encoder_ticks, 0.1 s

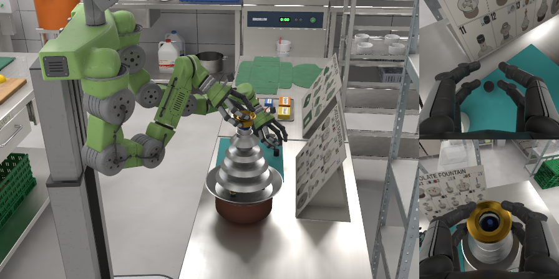R joints -47 -15 74 85 76 137 -106, 495 -27 378, 75 -29 -59, -37 -93 0, 40, tips 18 -28 147, 18 28 147, -18 34 147, -18 -34 147. L joints 30 21 29 39 75 -93 37, 663 323 73, 52 -53 -67, -71 -71 0, 29, tips 19 23 147, 18 -23 147, -18 -23 147, -18 23 147. Torso joints 736. Base. Camera 365 -1576 1149, 0 87 -48, 100 -2 -3
1510,1879,2886,3013,2914,3608,840,40,18,-28,147,18,28,147,-18,34,147,-18,-34,147,2386,2291,2374,2491,2901,988,2472,29,19,23,147,18,-23,147,-18,-23,147,-18,23,147,736,0,0,2048

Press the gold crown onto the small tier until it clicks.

1509,1875,2878,3020,2918,3603,849,40,18,-28,147,18,27,147,-18,16,143,-18,-16,143,2386,2291,2374,2491,2901,988,2472,30,19,23,147,18,-23,147,-18,-23,147,-18,23,147,736,0,0,2048
